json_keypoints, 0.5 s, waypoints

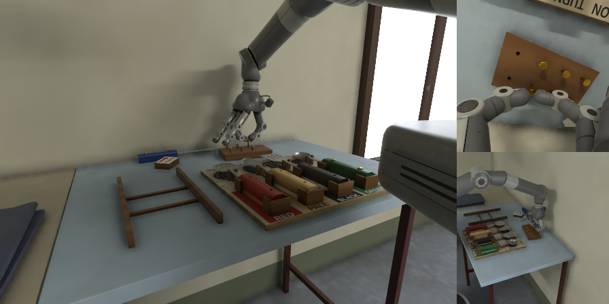R 732 281 50, -5 6 -100, -56 82 8, 5, tips 0 -16 158, 30 119 162, 0 12 160, -30 117 164. Camera -166 371 248, 97 -2 -26, -3 -100 -2
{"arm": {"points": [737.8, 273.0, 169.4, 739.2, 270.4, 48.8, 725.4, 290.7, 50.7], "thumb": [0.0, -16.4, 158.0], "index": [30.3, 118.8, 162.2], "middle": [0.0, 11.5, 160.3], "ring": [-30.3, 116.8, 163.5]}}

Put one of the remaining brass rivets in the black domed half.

{"arm": {"points": [681.3, 249.9, 201.4, 681.3, 249.3, 81.0, 670.1, 265.8, 82.6], "thumb": [0.0, -14.7, 156.7], "index": [30.3, 117.5, 163.7], "middle": [0.0, 8.2, 158.7], "ring": [-30.3, 110.2, 167.2]}}
